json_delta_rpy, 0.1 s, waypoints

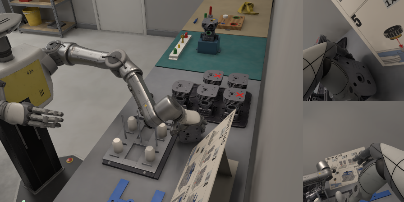R 509 -129 311, 43 76 -49, 90 -29 33, 104, tips 9 -10 133, 25 112 135, 7 113 135, -11 113 131. L 834 264 58, -25 25 -94, -71 -71 1, 91, tips 10 3 134, 25 -104 136, 7 -104 135, -11 -103 131. Base. Camera 1228 -531 885, -48 65 -59, 83 55 -6

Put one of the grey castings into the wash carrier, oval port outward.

{"right": {"position": {"x": 0.3, "y": 0.6, "z": 0.0}}, "left": {"position": {"x": 2.4, "y": 1.1, "z": 6.9}, "rotation": {"roll": -2.6, "pitch": -3.4, "yaw": 0.8}, "grip": 0.73, "thumb": {"thumb_x": 1.8, "thumb_y": -39.8, "thumb_z": -0.7}, "index": {"index_x": -2.0, "index_y": 22.0, "index_z": 1.0}, "middle": {"middle_x": -0.1, "middle_y": 10.7, "middle_z": 0.3}, "ring": {"ring_x": 0.0, "ring_y": 6.2, "ring_z": 0.7}}, "base": {"forward": 0.0, "left": 0.1, "turn_left": 0.0}}
